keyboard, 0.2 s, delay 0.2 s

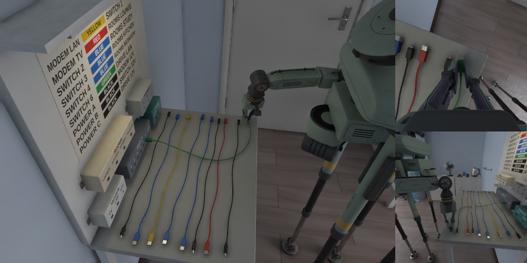R 236 850 1052, -5 97 26, 98 0 18, 14. Base. Camera 894, 0 67 75, 100 0 0

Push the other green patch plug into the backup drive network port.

> a32 r15 s5 q7 x14
